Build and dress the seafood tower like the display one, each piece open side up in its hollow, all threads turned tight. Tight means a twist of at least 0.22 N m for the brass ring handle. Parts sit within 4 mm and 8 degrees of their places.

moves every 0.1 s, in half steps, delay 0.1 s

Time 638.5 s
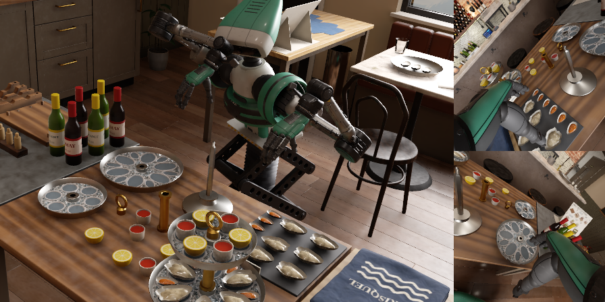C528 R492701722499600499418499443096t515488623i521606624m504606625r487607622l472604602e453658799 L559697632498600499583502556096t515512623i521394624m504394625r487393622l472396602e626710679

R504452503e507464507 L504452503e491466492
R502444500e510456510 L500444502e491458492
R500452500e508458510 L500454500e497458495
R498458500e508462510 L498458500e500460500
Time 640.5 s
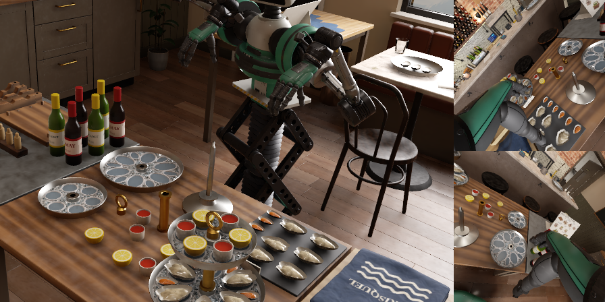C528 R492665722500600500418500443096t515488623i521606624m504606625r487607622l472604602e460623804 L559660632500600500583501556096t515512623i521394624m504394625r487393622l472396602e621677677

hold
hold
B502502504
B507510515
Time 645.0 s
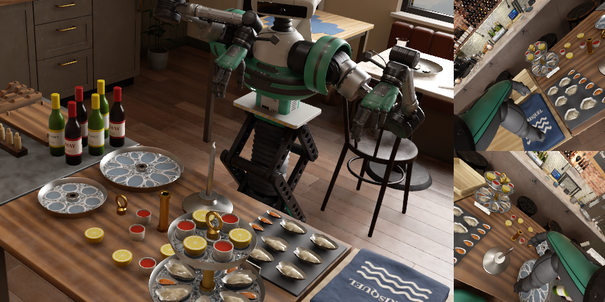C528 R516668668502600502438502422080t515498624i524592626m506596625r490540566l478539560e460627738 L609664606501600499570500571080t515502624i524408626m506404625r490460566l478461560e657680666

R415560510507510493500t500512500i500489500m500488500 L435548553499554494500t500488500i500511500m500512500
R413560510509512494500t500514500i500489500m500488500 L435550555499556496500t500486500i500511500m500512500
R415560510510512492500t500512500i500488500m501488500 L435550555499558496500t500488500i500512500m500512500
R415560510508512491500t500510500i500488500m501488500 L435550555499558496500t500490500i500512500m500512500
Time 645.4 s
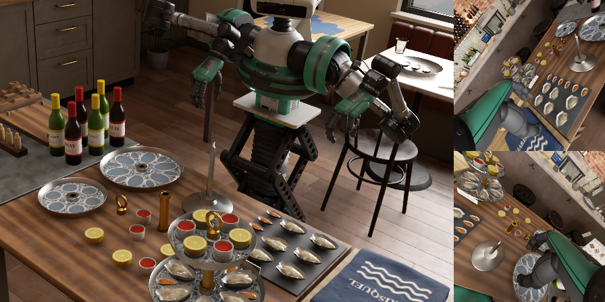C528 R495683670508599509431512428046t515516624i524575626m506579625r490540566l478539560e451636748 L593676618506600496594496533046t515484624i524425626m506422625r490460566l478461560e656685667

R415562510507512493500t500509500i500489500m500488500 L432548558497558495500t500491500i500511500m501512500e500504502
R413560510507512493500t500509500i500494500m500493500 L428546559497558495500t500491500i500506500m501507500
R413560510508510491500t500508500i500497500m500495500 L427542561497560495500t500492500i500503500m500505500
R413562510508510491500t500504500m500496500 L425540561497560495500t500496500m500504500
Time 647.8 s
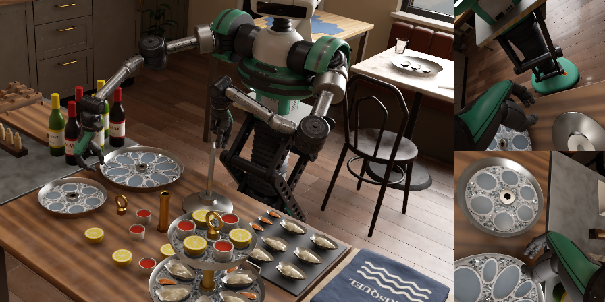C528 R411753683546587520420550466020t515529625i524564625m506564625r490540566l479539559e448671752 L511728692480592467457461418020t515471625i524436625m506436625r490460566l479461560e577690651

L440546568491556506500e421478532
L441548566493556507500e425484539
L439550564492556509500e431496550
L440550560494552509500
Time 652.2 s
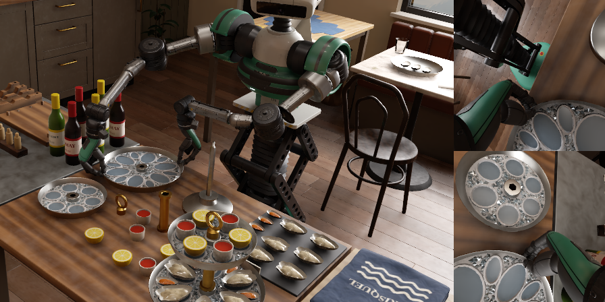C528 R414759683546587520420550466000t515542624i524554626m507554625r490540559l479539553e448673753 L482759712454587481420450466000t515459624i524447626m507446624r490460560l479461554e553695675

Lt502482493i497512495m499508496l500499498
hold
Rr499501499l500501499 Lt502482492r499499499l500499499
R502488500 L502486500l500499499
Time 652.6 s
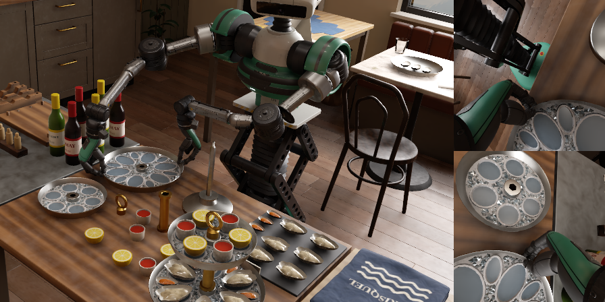C528 R414759683546587520420550466000t515542624i524554626m507554625r490541557l479541551e448673753 L482759712454587481420451466000t515458624i525447626m507446624r490459557l478459552e553695675

R502470500 L502468500
R504446499r500501499l500501500 L504448499r500499499l500499499
R509426494 L509430494
R517414487 L517418487e503462464
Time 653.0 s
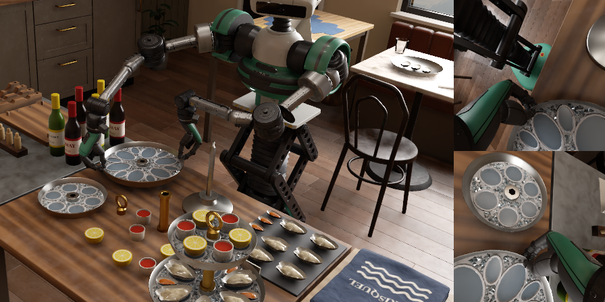C528 R415749683546587519420549466000t515542624i524554626m507554625r490542556l478542551e446669756 L483749711454587481420450466000t515458624i524447626m507446624r490458556l478458551e553692672

R526406481500500500500 L526406483e502436447
R529402477 L531400477e503424443
R531402475500500500500 L531402475e508420449
R529402477 L531404477e512432458
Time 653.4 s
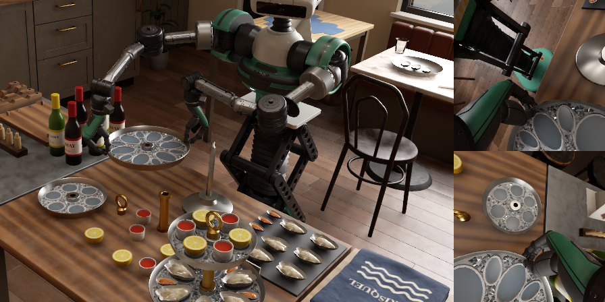C528 R421727678545587519420549466000t515542624i524554626m507554625r490542556l478542551e445660758 L489727706454587481420450466000t515459624i524447626m507446624r490458556l478458551e554678661

R531402477 L533402478e515442464
R531404477 L533404478e517436467
R529402477 L531402475e518420469
R534406474 L535406474e526412468
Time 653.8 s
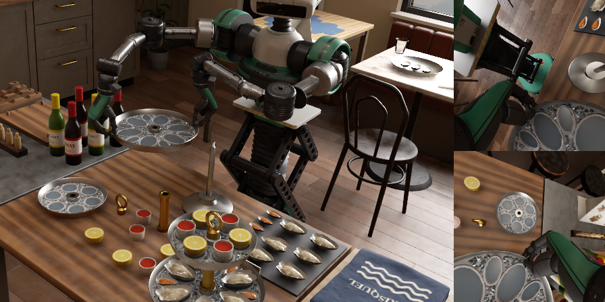C528 R427709673545587519420549466000t515541624i524553626m507554625r490542556l478542551e445652756 L495709702454587481420450466000t515459624i524447626m507446624r490458556l478458551e558663653

R541412469 L543412469e539412467
R550422461 L552424461e551436465
R562440451e521470455 L564440451e564466463
R574462443e524476448 L574462445e577486462
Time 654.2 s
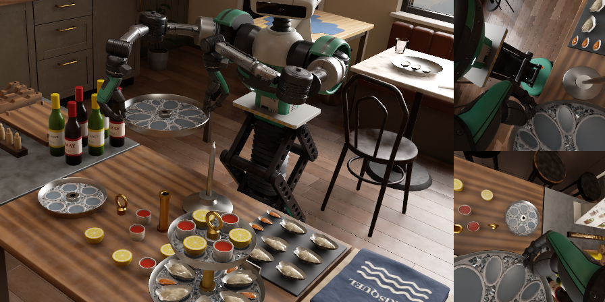C528 R437694665545587519420549466000t515541624i524553626m507554625r490542556l478542551e448646749 L505694694454587481420450466000t515459624i524447626m507446624r490458556l478458551e568650646

R579480438 L579482440e587500462
R579492438 L581494438e596504465
R579496440 L581496440
R579494440 L581496440
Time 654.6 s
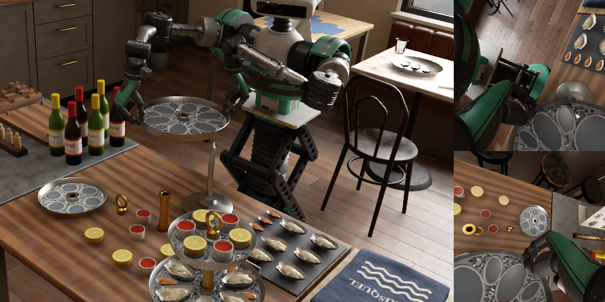C528 R454691652545587520420549466000t515541624i524553626m507554625r490542556l478542551e455644737 L522691680453586481421450466000t515459624i524447626m507446624r490458556l478458551e589650638

R581500440 L582500442
R576496443 L576498443
R567496448 L569498450
R553502459 L555502460
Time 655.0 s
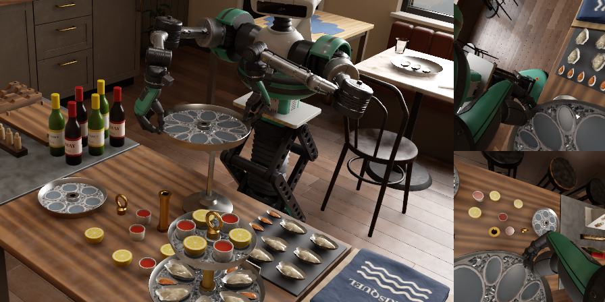C528 R470692639546587520420550466000t515541624i524553626m507554625r490542556l478542551e465644724 L538692668453586481421450466000t515459624i524447626m507446624r490458556l478458551e611653637

R535508474 L537508475t503481492m499507497r500499500
R517508487 L519508487
R505502497 L507502497
hold
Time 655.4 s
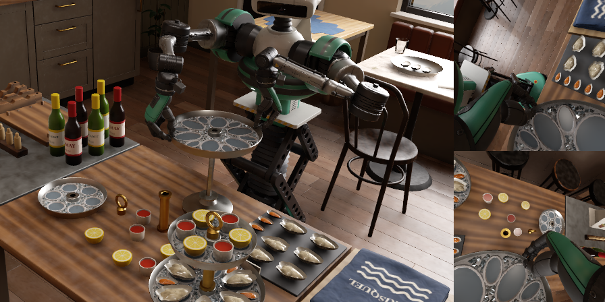C528 R476694635546587520420550466000t515541624i524553626m507554625r490542556l478542551e470645720 L543694664454587481421450466000t515459624i524447626m506447625r490457556l478458551e618654638

hold
hold
Rt503518492i497488495r500501499
hold
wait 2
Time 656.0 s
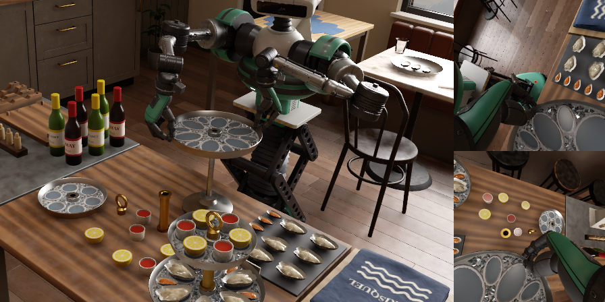C528 R476694635546587519420550466000t515541624i525553626m507554625r490543556l478542551e469645720 L543694664454587481420450466000t515459624i524447626m506447625r490457556l478458551e618654638

R500498502 L502498502
R500500502 L502500502
R500500502 L502500502
R500500502 L502500502
R500500502 L501502504
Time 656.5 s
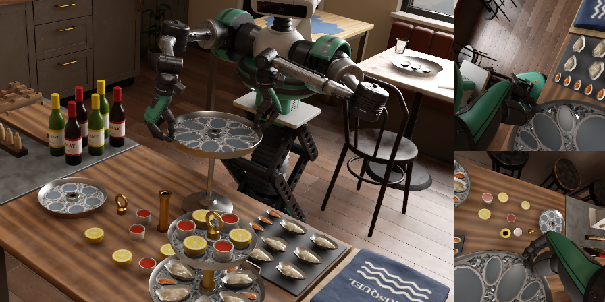C528 R476694635546587519420550466000t515541624i525553626m507554625r490543556l478542551e469645721 L543694664454587481420450466000t515459624i524447626m506447625r490457556l478458551e618655638

R499502504 L501502504
R499504504 L502504502
R500506502 L502506502e502498500
R502506500 L502508502e502498500
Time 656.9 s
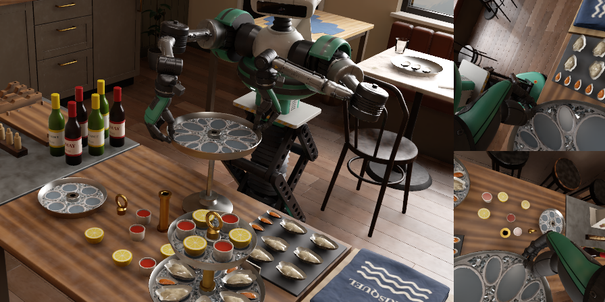C528 R475696636546587519420550466000t515541624i525553626m507554625r490543556l478542551e468646721 L543696664454587481420450466000t515459624i524447626m506447625r490457556l478458551e618655638

R502508502 L502508502e502500500
R500506502 L502508502
R500508502 L502508502
R500506502 L502506502
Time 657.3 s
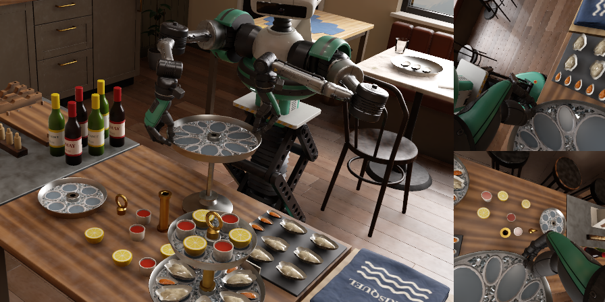C528 R475698636546587519420550466000t515541624i525553626m507554625r490543556l478542551e468647721 L543698665454587481420450466000t515459624i524447626m506447625r490457556l478458551e619655638

R502504502 L502502500
L502500500
R500500500 L502500502
L502500502
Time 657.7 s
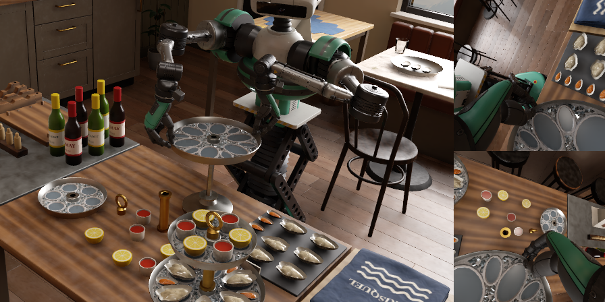C528 R475700636546587519420550466000t515541624i525553626m507554625r490543556l478542551e468648721 L543700664454587481420450466000t515459624i524447626m506447625r490457556l478458551e619656638

hold
hold
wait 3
R502494502
hold
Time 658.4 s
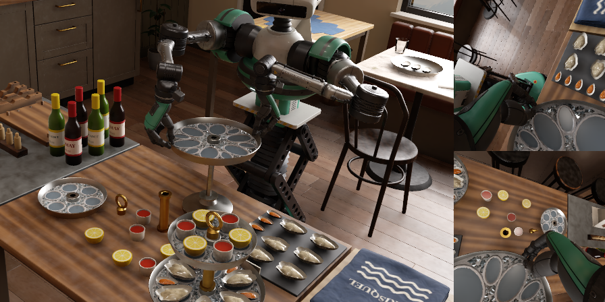C528 R475700636546587519420550466000t515541624i525553626m507554625r490543556l478542551e468648721 L543700664454587481420450466000t515459624i524447626m506447625r490457556l478458551e619656638

hold
hold
R500506502 L502506502
R500516502 L502514502
R500520502 L502520502
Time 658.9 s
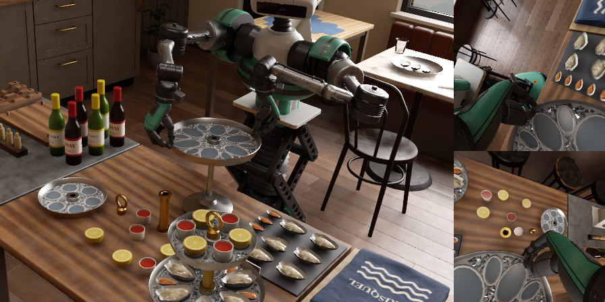C528 R476702636546587520420550466000t515541624i525553626m507554625r490543556l478542551e468649721 L543702665454587481420450466000t515459624i524447626m506447625r490457556l478458551e619657638

R500522502 L500524500
R500532502 L502534502
R502544502 L502544502
R502556500 L502556502
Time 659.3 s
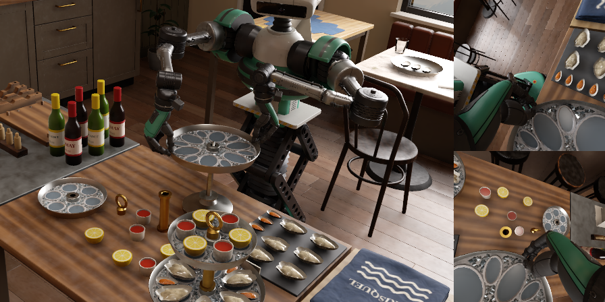C528 R475709636546587519420550466000t516541624i525553626m507554625r490543556l478542551e467652721 L543710665454587481420450466000t515459624i524447626m506446625r490457556l478458551e620660638

R500562500 L500560500
R502564500 L500562500
R502564502 L502564502e502520502
R502564502 L502564502e499522504
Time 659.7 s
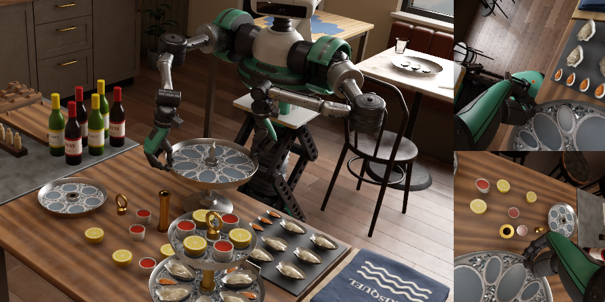C528 R475725636546587520420550466000t516541624i525553626m507554625r490543556l478542551e468659720 L543726664454587481420450466000t515459624i524447626m506446625r490457556l478458551e620665639

R502564500 L500564502e497522504
R502562500 L500562502e497522504
R502562502 L502562502i496513495e497522504
R502556502t504518493i496487495m499492497 L502554502
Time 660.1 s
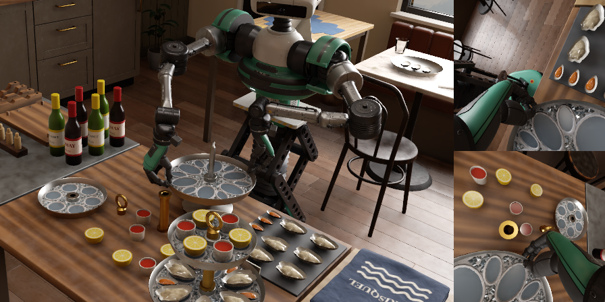C528 R475738636546587520420550466000t516541624i525553626m507554625r490543556l478542551e471666719 L543738664454587481420450466000t515459624i524447626m506446625r490457556l478458551e619671640

R502546500 L500544502
R502532500 L500532502
R502520500 L500520500
R502508502 L502508500
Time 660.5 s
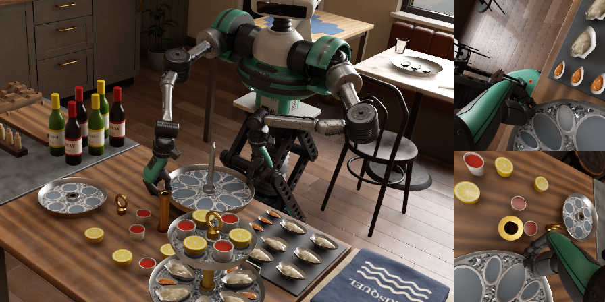C528 R475746635545587519420549466000t516541624i525553626m507554625r490543556l478542551e473670718 L543746664454587481420450466000t515459624i523447626m506446625r490457556l478458551e618674640

R502500502
hold
L500500502
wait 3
R500496500 L500496500
hold
hold
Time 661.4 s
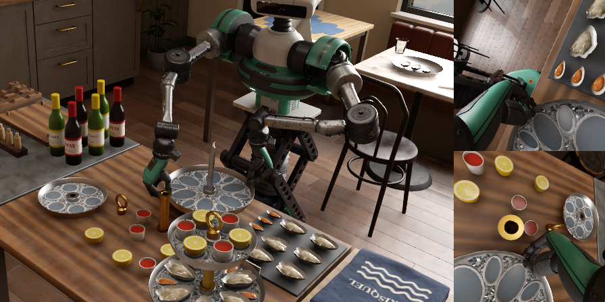C528 R475746636545587519420549466000t516541624i525553626m507554625r490543556l478542551e473670718 L543746664454587481420450466000t515459624i523447626m506447625r490457556l478458551e619674640

hold
L502496502
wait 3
R500498502t502513495i497491496m499495497 L500500500t502486495i498509497m500505498
Rt501504499i499497499m500499499 Lt501496499i500503499m500501499
Rt500499500i500501500m500501500 Lt500501500i500499500m500499500
Rt500499500i500501500m500501500 Lt500501500i500498500m500498500
Rt500498500i500502500m500502500 Lt500501500i499498500m500498500
Rt500498500i500502500m500502500 Lt500502500i499498500m500498500
Rt500494500i499507499m500506500r500499502l500499501 Lt500506500i500491500m500494500r500501502l500501501
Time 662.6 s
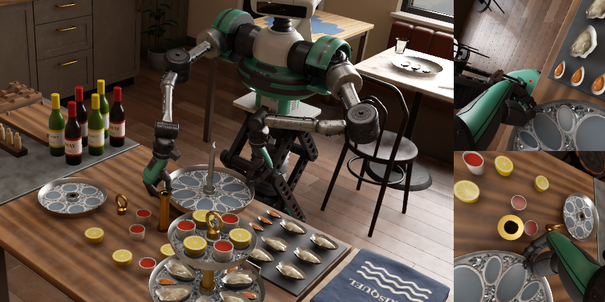C528 R475746636546587519420550466003t516538624i525556626m507556625r490543556l478542551e473670718 L543746664454587481420450466003t515462624i523444626m506444625r490457556l478458551e619674640

Rt500494500i499507499m500506500r500499504l501498503 Lt500506500i500493499m500494500l500502504
R500500500t500495500l501498506 Lt500505500r500502506l501503504
Ri499502500r500499506l500500504 Lr500501504l501501505
R500498500r500500504l500500503 L502498500
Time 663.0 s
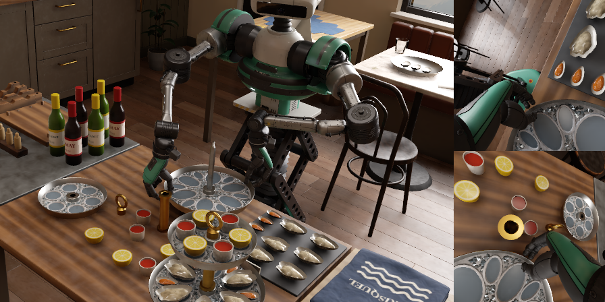C528 R475746636546587519420550466015t516532624i524562625m507562625r490542560l479540556e473670718 L543746664454587481420450466015t515468624i523437625m506438625r490459561l478461555e619674640

R496492497t499499500r500501503l500500502 L506492503r500500502l500500503
R493484497r500500502 L507486503r500500502
R489476494l500500501 L511478504r500500502l500500502
R485470493l500500501 L515472507r500500502
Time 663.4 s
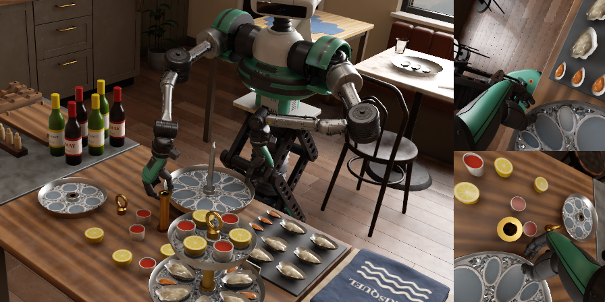C528 R474743635546587519420550466016t515531624i524562625m507562625r490541564l478540558e474669718 L545744665454587481420450466016t515468624i523437625m506438625r490459564l478461558e620673640

R487474495r500499501 L515472507r500500502
R491480496 L511480504
Rr500499501l501499501 L504490501r500501501
R498496500
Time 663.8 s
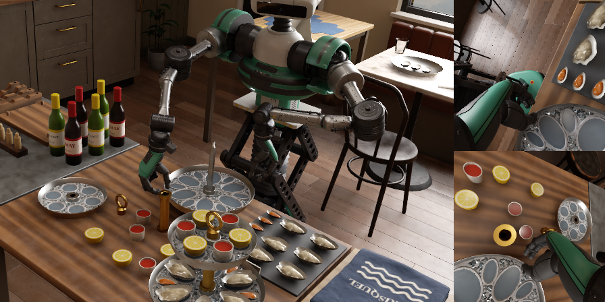C528 R472739634546587519420549466016t515531624i524562625m507562625r490540565l478540559e474667717 L547739666454587481420450466016t515468624i523437625m506438625r490459565l478461559e623671641

L500500500
hold
hold
R498498502500500502500 L500498500500500498500
R480498510497500504500 L498492500504500491500
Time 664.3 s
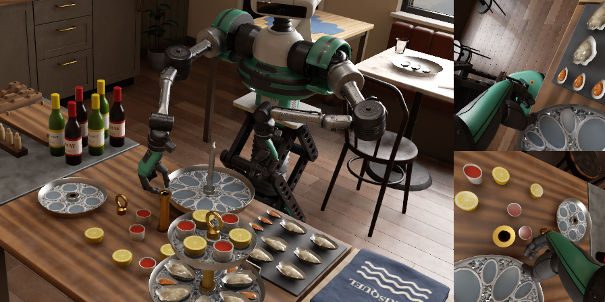C528 R471739634546587519420549466016t515531624i524562625m507562625r490540566l479539560e473667718 L547739666454587481420450466016t515468624i523437625m506438625r490460566l478461559e623671641

R457496520497500507500 L496486499508500481500
R433492532496500511500 L494478499512500468500
R417488539493500513500 L493472497516500458500
R406488545493500515500 L491470496518500457500
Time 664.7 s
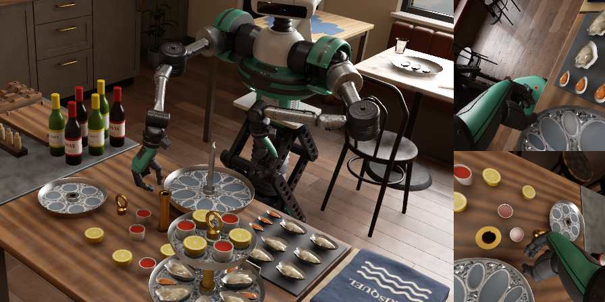C528 R458737640538591516416541464016t515531624i524562625m507562625r490540566l479539560e464664725 L547735666474596489412472462016t515468624i523437625m506438625r490460566l478461559e612671638

R405490547493500515500 L492472498518500459500e428486492
R405488547493500515500 L494478499514500468500e440474495
R405488547493500515500 L496484499508500477500e458474496
R405488547493500517500 L500492500505500487500e478484498
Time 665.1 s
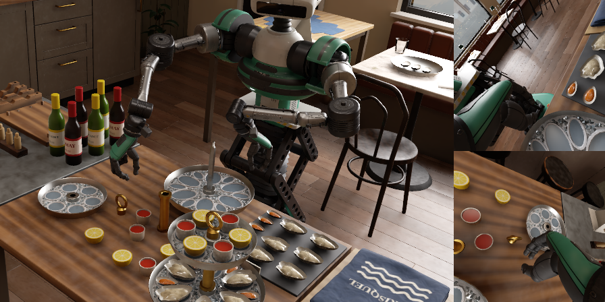C528 R440736649529595512413531463016t515531624i524562625m507562625r490540566l479539560e454661737 L546731666496600499408496461016t515468624i523437625m506438625r490460566l478461559e600667637

R405488547495500517500
R404486547495500515500
R405488547493500515500
R405490547493500517500
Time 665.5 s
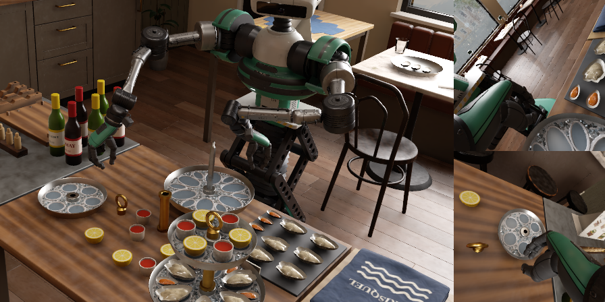C528 R419733659517598508410519462016t515531624i524562625m507562625r490540566l479539560e448660748 L547731666500600500408501461016t515468624i523437625m506438625r490460566l478461559e599666637

R406490545493500517500
R408490544493500515500
R415490541493500515500
R432492534495500513500
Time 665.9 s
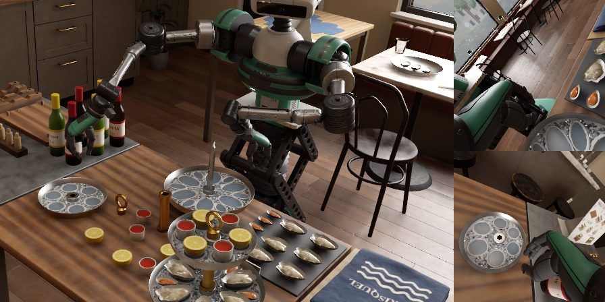C528 R396731669504600502408505461016t515531624i524562625m507562625r490540566l479539560e445659756 L547731666500600500408500461016t515468624i523437625m506438625r490460566l478461559e599666637

R450494525496500509500
R473496513
hold
hold
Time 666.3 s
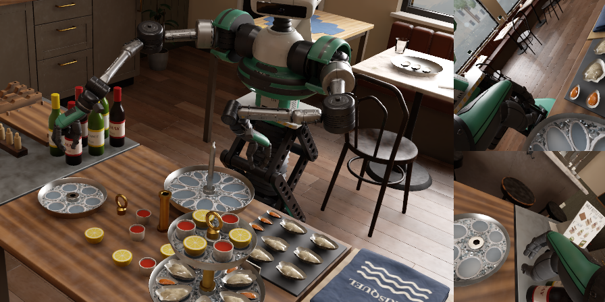C528 R389730673500600500408500461016t515531624i524562625m507562625r490540566l479539560e444660758 L547731666500600500408500461016t515468624i523437625m506438625r490460566l478461559e599666637

hold
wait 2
R500500498
hold
hold
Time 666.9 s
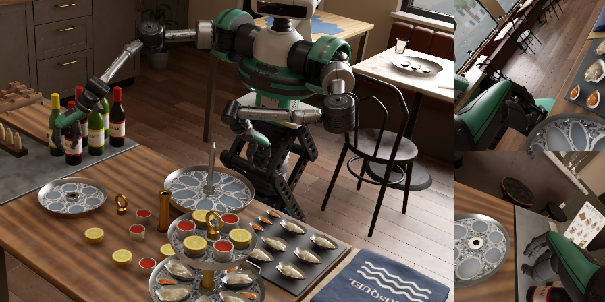C528 R389730672500600500408500461016t515531624i524562625m507562625r490540566l479539560e445660758 L547731666500600500408500461016t515468624i523437625m506438625r490460566l478461559e599666637

hold
B500504500
B500515501
B500528501
L507500493 B500536501
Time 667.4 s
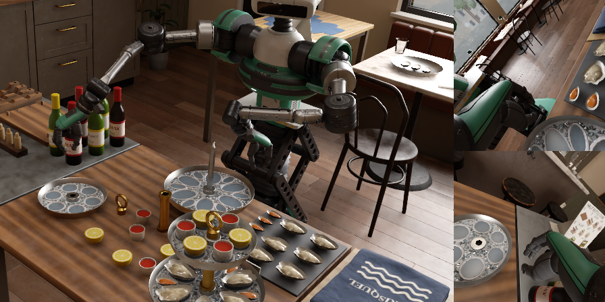C528 R394731668501600500408501461016t515531624i524562625m507562625r490540566l479539560e449660754 L552730662501600500408501461016t515468624i523437625m506438625r490460566l478461559e603666634

R512494492 B500534501
L505500497 B500524501
hold
hold
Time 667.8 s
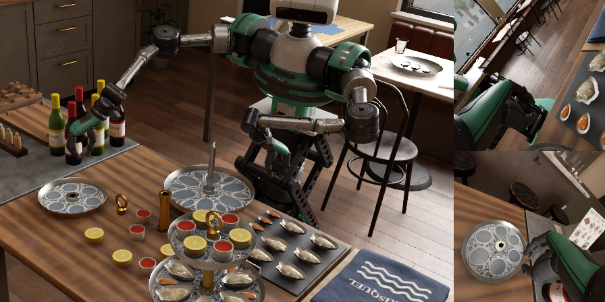C528 R405730660499600501408500460016t515531624i524562625m507562625r490540566l479539560e458660747 L562731655499600501408500460016t515468624i523437625m506438625r490460566l478461559e613666627

hold
hold
hold
hold
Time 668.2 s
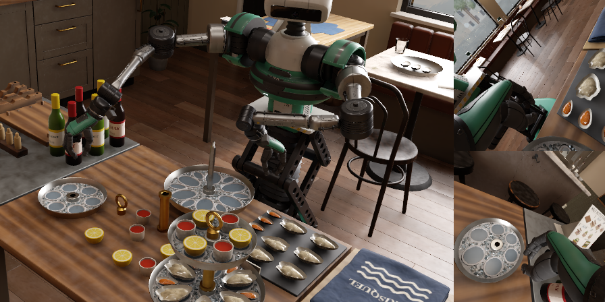C528 R402731663500600500408500460016t515531624i524562625m507562625r490540566l479539560e457660748 L559730657500600500408501460016t515468624i523437625m506438625r490460566l478461559e611666628

hold
hold
hold
hold
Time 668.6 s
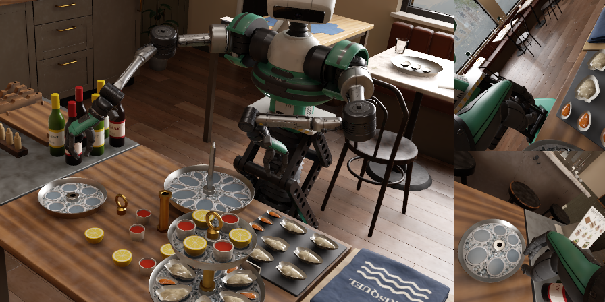C528 R402731662500600500408500460016t515531624i524562625m507562625r490540566l479539560e457660748 L559730656500600500408500460016t515468624i523437625m506438625r490460566l478461559e612666628

L504514489500488500500t500505500i500496500m500495501e506494499
L509530475500476500500t500510500i500492500m500491501e513492498
L511548463500464500500m500492500e525502499
L512560458498454500500e530516502
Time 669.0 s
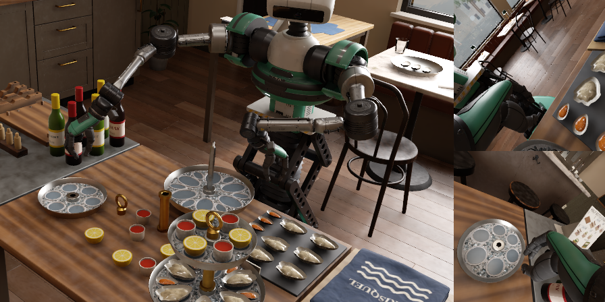C528 R402730662500600500408500460016t515531624i524562625m507562625r490540566l479539560e457660748 L561736652500600500416501446031t515476624i523430625m506430626r490460566l478461559e614665628

L513566454498450500500e532524504
L512568458500456502500e526524505
L509560473500472502500
L504544489500488500500
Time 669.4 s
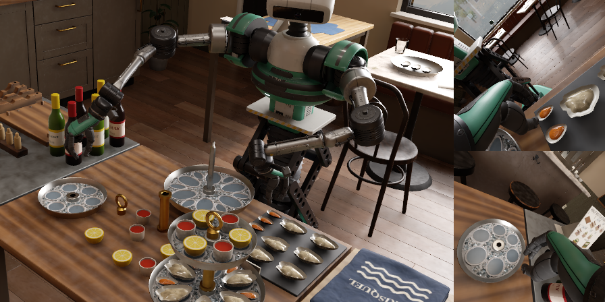C528 R402730662500600500408500460016t515531624i524562625m507562625r490540566l479539560e457660748 L563750643500600500436500423034t515478624i523429625m506429625r490460566l478461559e619671629

L500524498498496500500
hold
hold
hold
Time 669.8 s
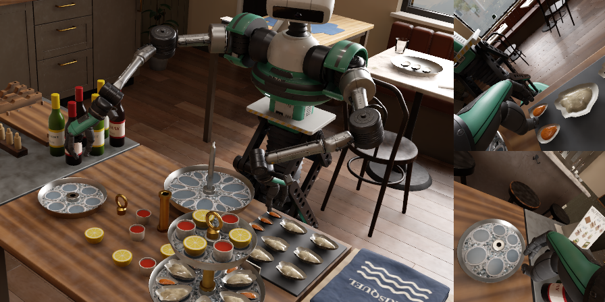C528 R402730662500600500408500460016t515531624i524562625m507562625r490540566l479539560e457660748 L563754643500600499437500422034t515478624i523429625m506429625r490460566l478461559e619672629

L500500500
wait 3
L500506502
L499516504502498500500
L499524504
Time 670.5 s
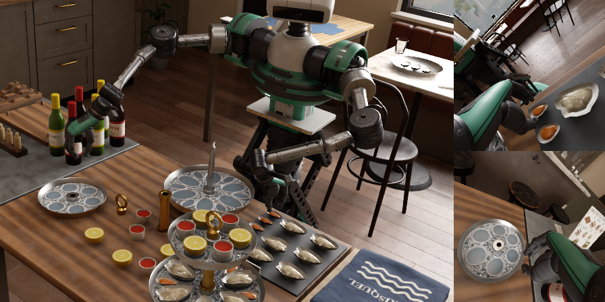C528 R402730662500600500408500460016t515531624i524562625m507562625r490540566l479539560e457660748 L563755643500600500437500422034t515478624i523429625m506429625r490460566l478461559e618673629

L500526502500498500500
L500522500
L500516500
L500508500500500502500
